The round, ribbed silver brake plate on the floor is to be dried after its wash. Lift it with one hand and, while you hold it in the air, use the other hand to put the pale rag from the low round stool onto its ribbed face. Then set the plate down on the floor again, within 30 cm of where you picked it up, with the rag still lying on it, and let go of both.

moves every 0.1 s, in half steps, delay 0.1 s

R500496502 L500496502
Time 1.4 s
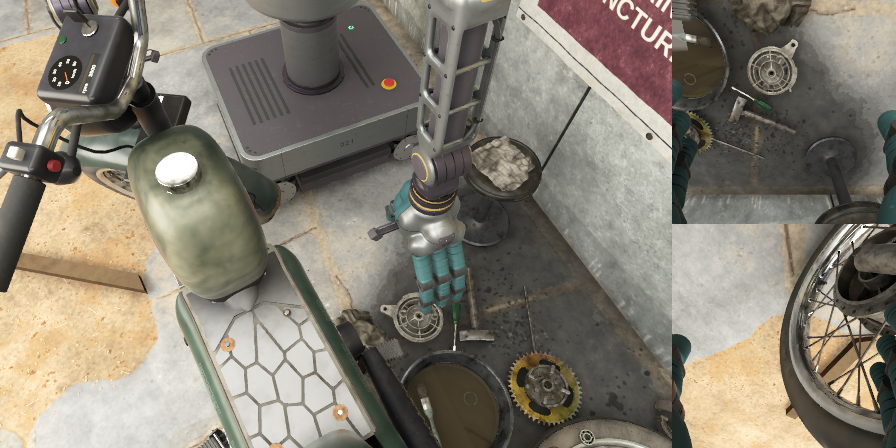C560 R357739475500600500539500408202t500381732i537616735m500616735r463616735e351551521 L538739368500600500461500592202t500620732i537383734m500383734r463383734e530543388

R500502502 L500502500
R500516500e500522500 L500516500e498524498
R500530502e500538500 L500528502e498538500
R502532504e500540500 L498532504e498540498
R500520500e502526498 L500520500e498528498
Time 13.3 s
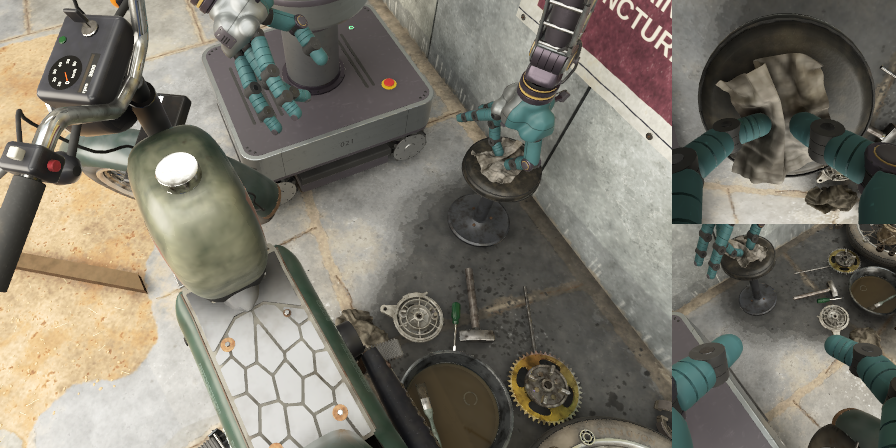C560 R479682452573565477471500404090t500439732i537643721m500558735r463646719e348556525 L607755448500600499544500410015t500519726i537336706m500476728r463336706e573566419

Ri500504498r500502499 Lt500487496m500511495
Ri500504498 Lt500487496m500511495
Lt500487495
Lt500486494m500511495
Lt500485493m500511495
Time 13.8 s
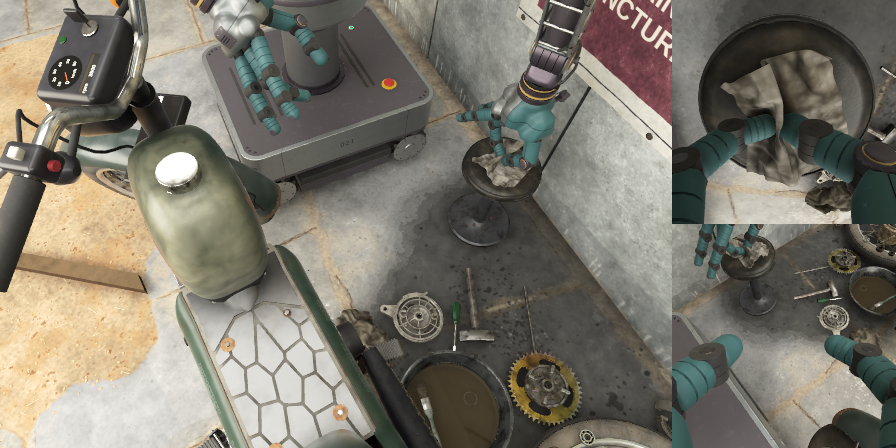C560 R479682452573565477471500404090t500439732i537649718m500558735r463649718e348556525 L607755448500600500544500410000t500508725i537336706m500480726r463336706e573567419

L500488502
L500468502t500485493m500511495
L498446500t500485493
L492426499500502502500t500485493m500511496
L480418498500506504500
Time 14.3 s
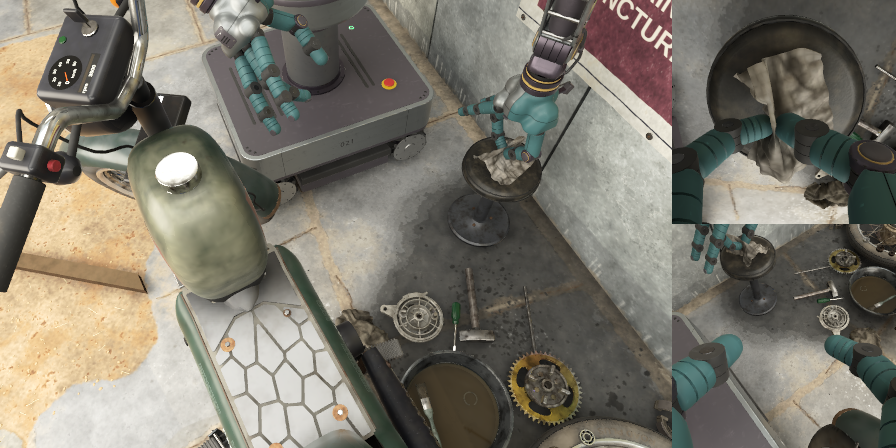C560 R479682452573565477471500404090t500439732i537649718m500558735r463649718e348556525 L607747448500600499544499410000t500504725i537336706m500477726r463336706e572561417

Re502498496 L461416494501510506500m500511496e486424483
L447424494501512510500
L441434495499512510500
L443442494499512510500m500511496
L443452494501512512500
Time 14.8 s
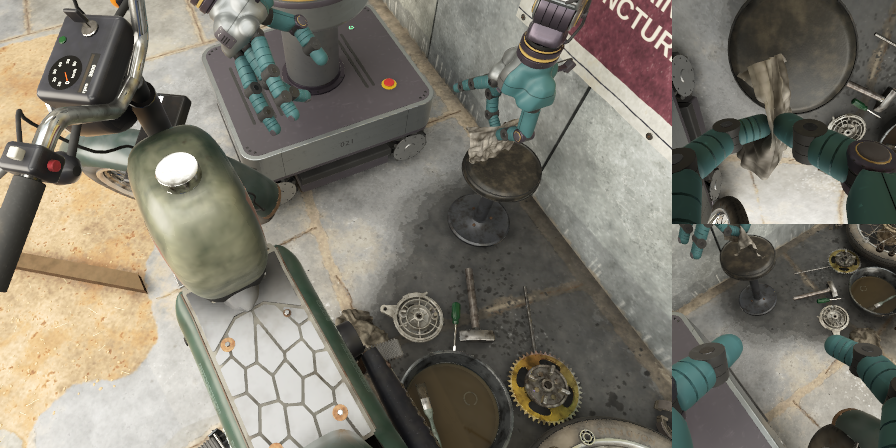C560 R479682452573565477471500404090t500439732i537649718m500558735r463649718e348556525 L595726447496600499535500406000t500503725i537336706m500475726r463336706e568540413

L439454493499514512500
L425450495499518512500m500511496
L411448494500520514500
L403454493500520516500e472458485
L401462495500522516500m500511496e474468487
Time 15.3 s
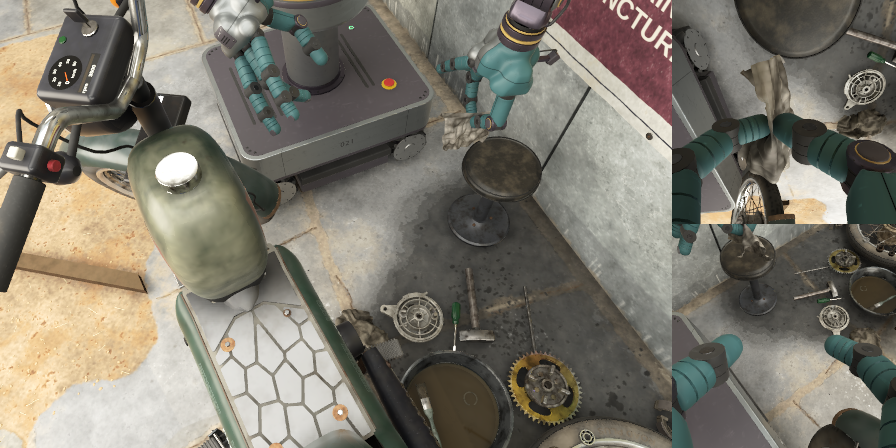C560 R479682452573565478471500404090t500439732i537649718m500558735r463649718e348556525 L575713445488599500520503402000t500502724i537336706m500475726r463336706e560526409

L399468498500522516500e472476485
L395474500500522516500e472482485
L395476498498522516500m500511496
L395478500498522518500
L397478500500522518500
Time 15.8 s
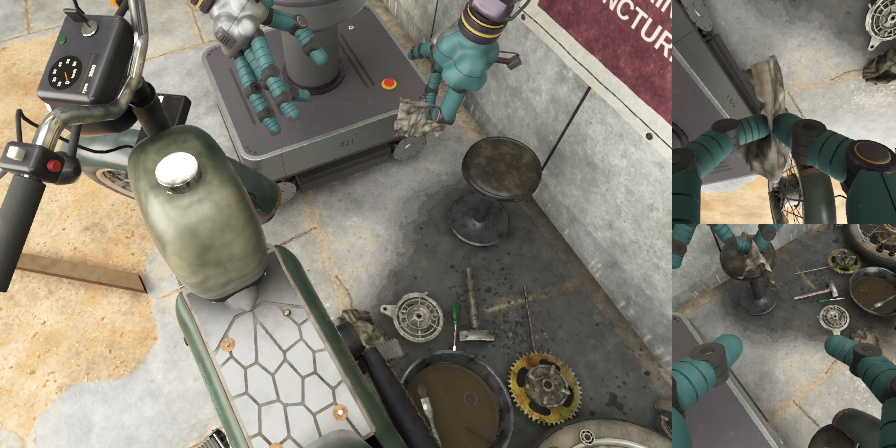C560 R479682452573565477471500404090t500439732i537649718m500558735r463649718e348556525 L547706444476597503499503400000t500502724i537336706m500474726r463336706e552518405

L397476500500522516500m500511496
L395476498500522516500
L397478498500522516500
L403478499500520514500m500510496e468494486
L420482501499516512500
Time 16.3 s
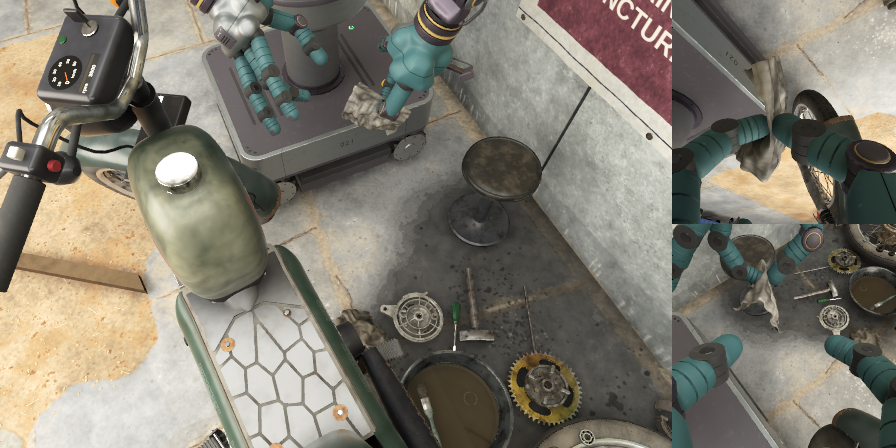C560 R479682452573565477471500404090t500439732i537649718m500558735r463649718e348556525 L519700443466593509478502402000t500502724i537336706m500474726r463336706e542514399

L444486500499512510500
L468490500499508508500m500510497
L488496501
hold
hold
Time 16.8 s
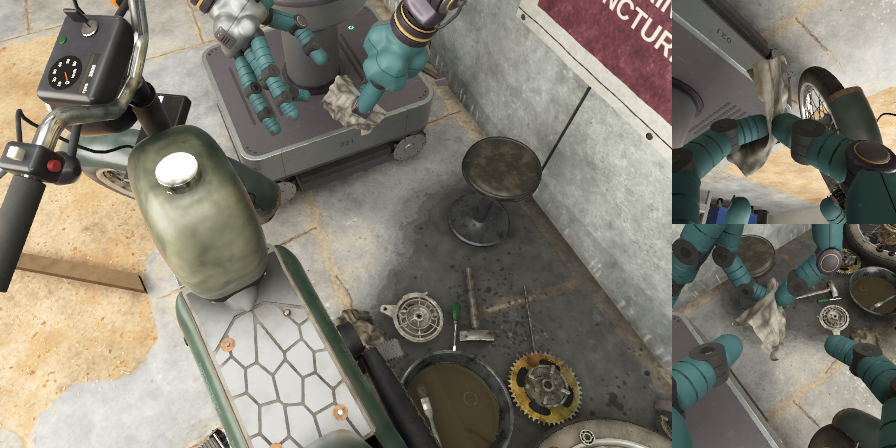C560 R479682452573565477471500404090t500439732i537649718m500558735r463649718e348556525 L507697443462592512470500405000t500501724i537336706m500473726r463336706e536512397

hold
hold
hold
hold
L502496502
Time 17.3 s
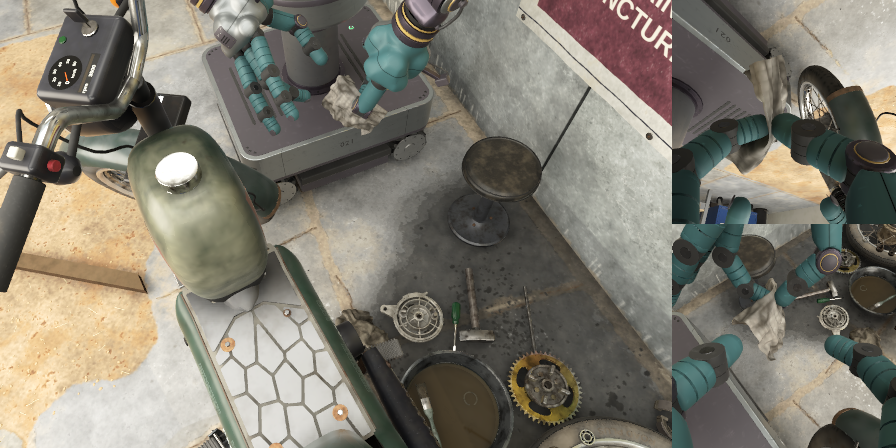C560 R479682452573565477471500404090t500439732i537649718m500558735r463649718e348556525 L508698443461591512470500405000t500501724i537336706m500473726r463336706e537513397

hold
hold
hold
hold
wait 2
R521506506
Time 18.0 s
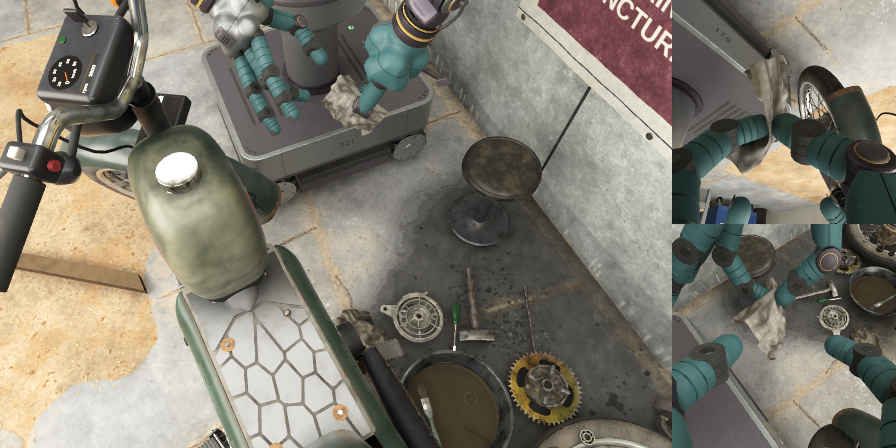C560 R479682452573565477471500404090t500439732i537649718m500558735r463649718e348556525 L508697443461591512470500405000t500501724i537336706m500473726r463336706e537512398

R543516509
R564528511
R569534508
R563534501500500500500
R550532494
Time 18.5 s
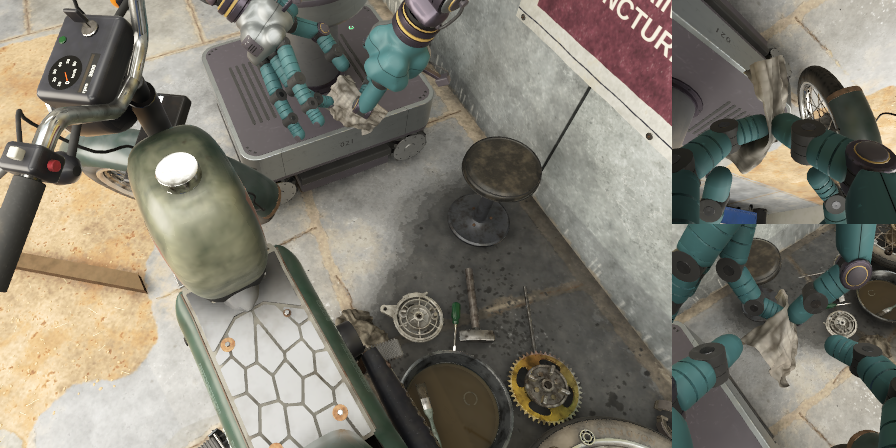C560 R493690453573564478471500404090t500439732i537649718m500558735r463649718e355560515 L508697443461591512470500405000t500501724i537336706m500473726r463336706e537512398

R538526494
R528520495
R514510496
hold
hold
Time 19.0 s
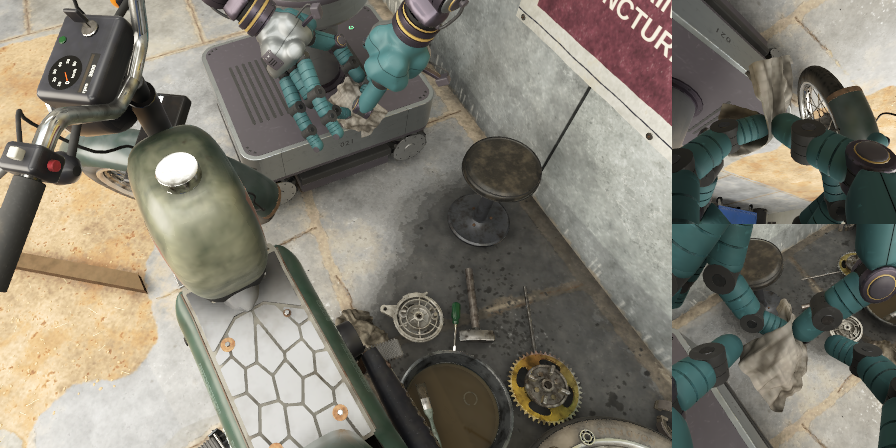C560 R501696451573564478471500404090t500439732i537649718m500558735r463649718e363566508 L508697443461591512470500405000t500501724i537336706m500473726r463336706e537512398

hold
hold
hold
hold
hold
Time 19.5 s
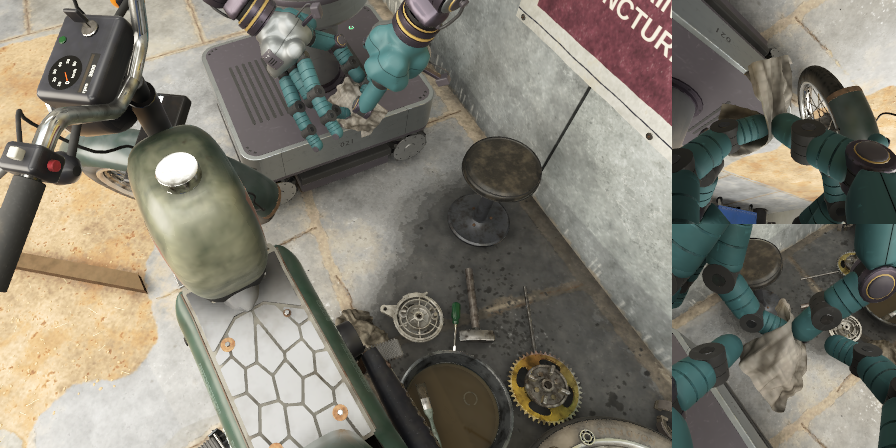C560 R501696451573564478471500404090t500439732i537649718m500558735r463649718e363565508 L508697443461591512470500405000t500501724i537336706m500473726r463336706e537512398

hold
R502498504
R503498510
R504500518
R500504518
R497508512
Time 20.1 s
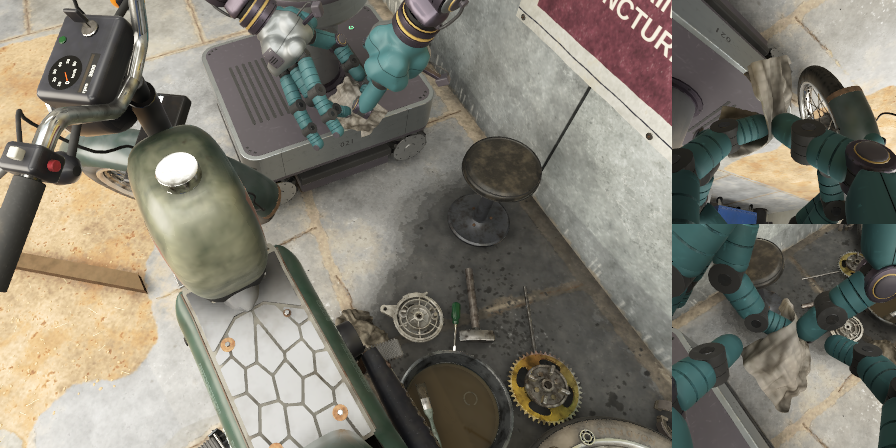C560 R501696453573564478471500404090t500439732i537649718m500558735r463649718e363565508 L508697443461591512470500405000t500501724i537336706m500473726r463336706e537512398

hold
hold
hold
Rt500509500m500491500
Rt500509502m500495502
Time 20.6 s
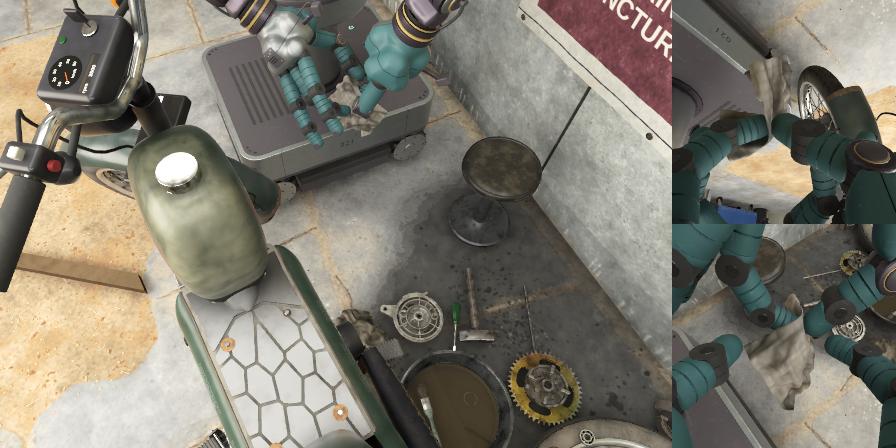C560 R501697455573564478471500404090t500440732i537649718m500558735r463649718e362566508 L508697443461591512470500405000t500501724i537336706m500473726r463336706e537512398

Rt500520497m500488498
Rt500520497m500488498
Rt500520496m500488498
Rt500517497m500488498
Rt500515497m500488497 L500498502
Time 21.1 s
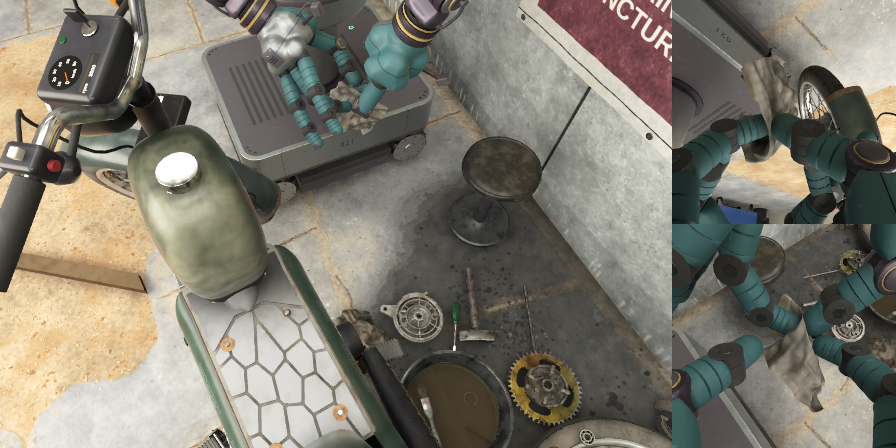C560 R501697454573565478471500404051t500464729i537649718m500543734r463649718e362566508 L508697443461591512470500405000t500501724i537336706m500473726r463336706e537512398

Rt500515497m500488497 Lm500510497
Rt500514497m500488497
Rt500514497m500488497 Lm500510497
Rt500513497m500488497 Lt500491494
Rt500513497m500488497 Lm500510497
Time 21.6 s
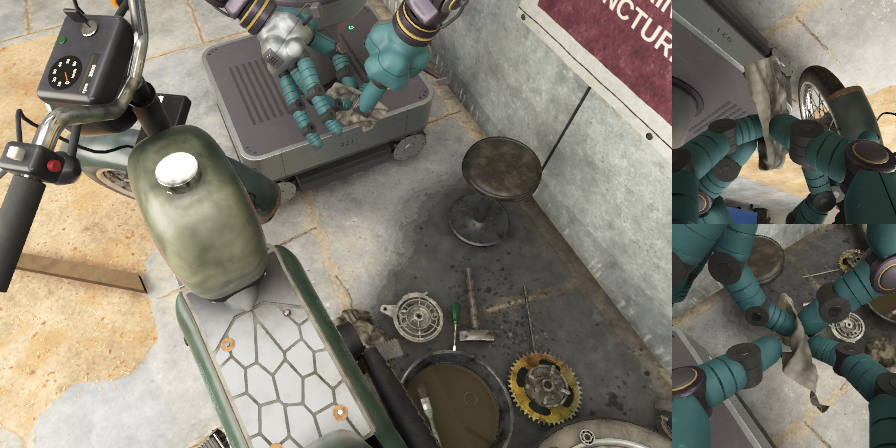C560 R500698454573565478470500404023t500485725i537649718m500536733r463649718e362566508 L508697443461591512470500405000t500498722i537336706m500471726r463336706e537512398

Rt500513496m500488497
Rt500513496m500488497
R503496506t500513495m500488496 Lm500510497
Rt500512495m500488496
Rm500488496
